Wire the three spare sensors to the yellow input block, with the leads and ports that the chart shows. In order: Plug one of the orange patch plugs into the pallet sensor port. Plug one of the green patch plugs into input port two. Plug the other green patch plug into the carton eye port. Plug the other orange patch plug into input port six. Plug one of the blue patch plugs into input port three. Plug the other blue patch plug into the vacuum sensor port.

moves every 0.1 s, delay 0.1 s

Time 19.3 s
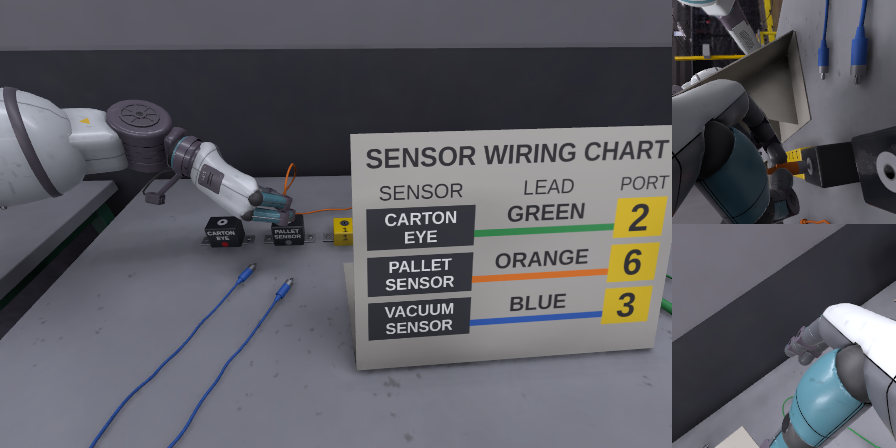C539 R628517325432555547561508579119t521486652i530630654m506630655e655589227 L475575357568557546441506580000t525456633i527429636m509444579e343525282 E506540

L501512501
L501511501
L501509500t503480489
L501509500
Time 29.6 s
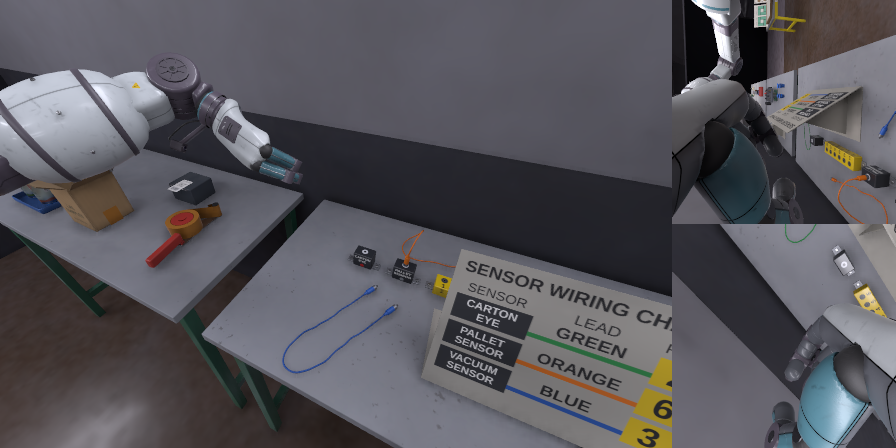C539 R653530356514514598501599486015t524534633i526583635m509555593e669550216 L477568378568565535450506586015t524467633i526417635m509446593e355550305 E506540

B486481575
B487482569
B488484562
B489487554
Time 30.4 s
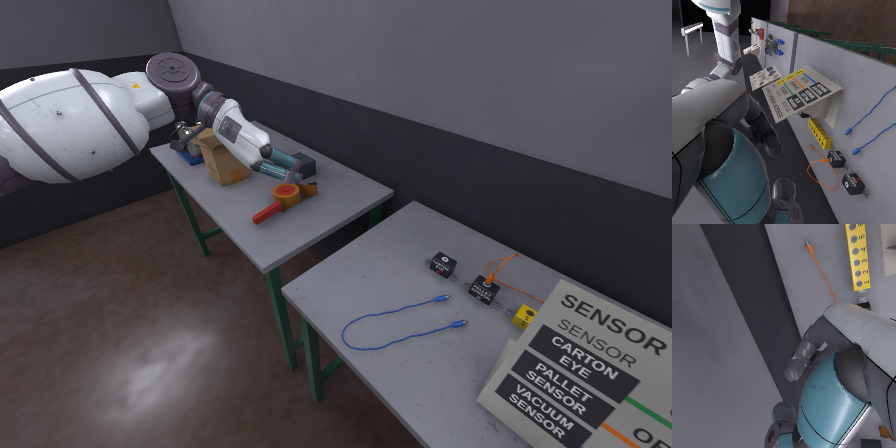C539 R653530356514513598501599486015t524534633i526583635m509555593e669550216 L477568378568565535450506586015t524467633i526417635m509446593e355550305 E506540

hold
hold
hold
hold
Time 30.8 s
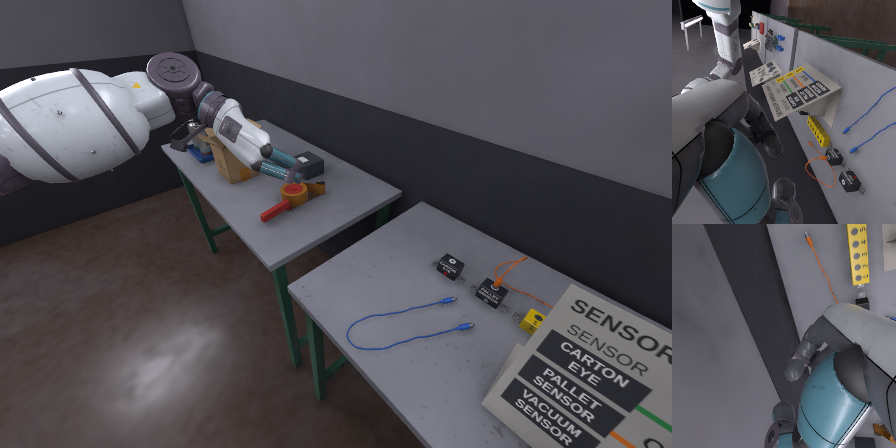C539 R653530356514514598501599486015t524534633i526583635m509555593e669550215 L477568378568565535450506586015t524467633i526417635m509446593e355550305 E506540

E497500
E482500
E455500
E421499
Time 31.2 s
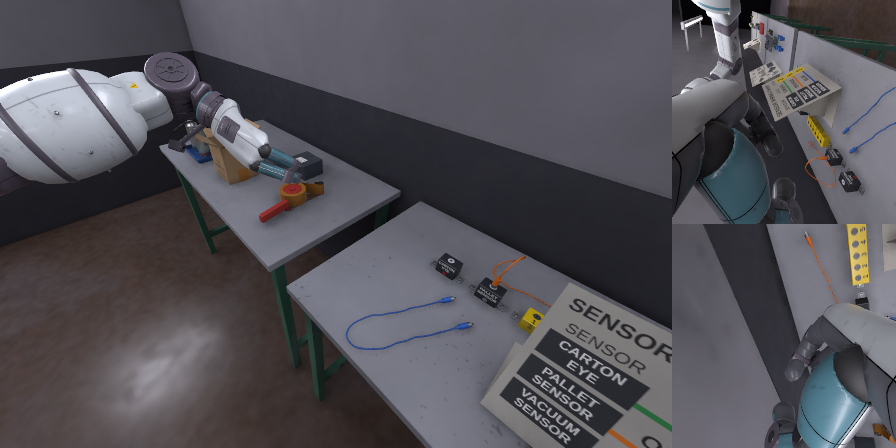C539 R651530358512513598502599486015t524534633i526583635m509555593e669550218 L475568378567565536448506585015t524467633i526417635m509446593e354549303 E506540

R500500500 E389499
L500500500 E364499
E350499
E348499
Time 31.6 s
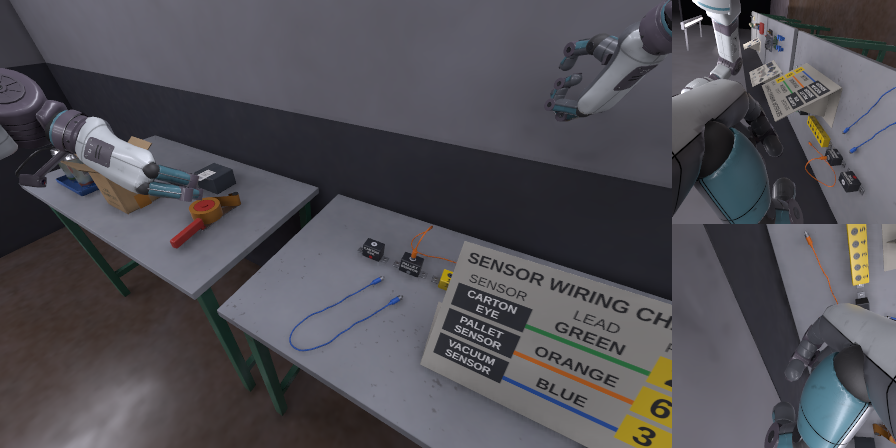C539 R592530407474513596507599488015t524534633i526583635m509555593e662550283 L421568358549565559420506560015t524467633i526417635m509446593e337550243 E483539

E359499
E382499
E414499
E450500
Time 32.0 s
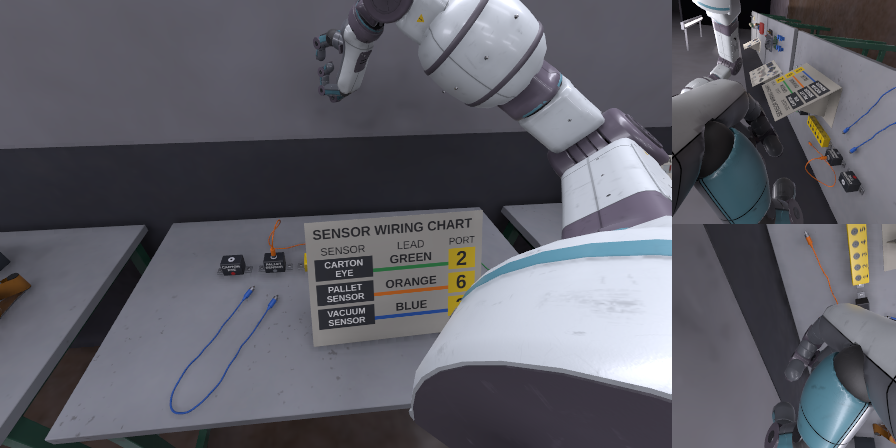C539 R476530429425513564512599494015t524534633i526583635m509555593e603550366 L362568292507565576400506504015t524467633i526417635m509446593e358550150 E449539

hold
hold
hold
hold
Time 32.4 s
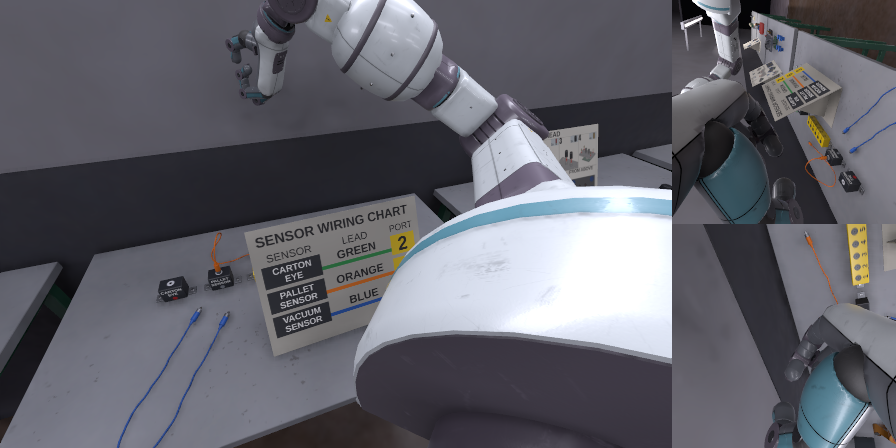C539 R443530422415513551513599496015t524534633i526583635m509555593e579550382 L354568268494565576401506487015t524467633i526417635m509446593e374550127 E439539

hold
hold
R509503500496503498500
R519507501491508496500
R531512502484513494500e511485496
